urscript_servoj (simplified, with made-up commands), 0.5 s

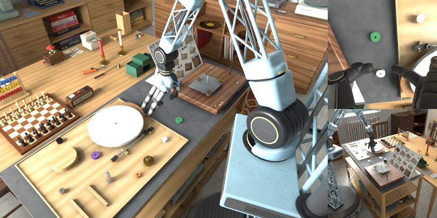R joints 34 31 3 123 -4 26 -84, 516 -280 933, 0 -1 -100, 55 84 0, 44, tips 0 -35 158, 30 124 157, 0 33 160, -30 123 158. Torso joints 558. Base. Camera 223 590 1709, 25 -70 -67, -95 -32 -1
servoj([0.5916, 0.5372, 0.0525, 2.1515, -0.0746, 0.4479, -1.4735])
rq_move(181)
set_thumb([0.000, -0.035, 0.158])
set_index([0.030, 0.124, 0.157])
set_middle([0.000, 0.033, 0.160])
set_ring([-0.030, 0.123, 0.158])
set_torso([0.558])
set_base([0.000, 0.000, 0.0000])

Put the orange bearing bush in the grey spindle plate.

servoj([0.3797, 0.5087, 0.1183, 2.2978, -0.1794, 0.3406, -1.5488])
rq_move(182)
set_index([0.030, 0.124, 0.158])
set_ring([-0.030, 0.125, 0.158])
set_base([0.000, 0.000, 0.0003])
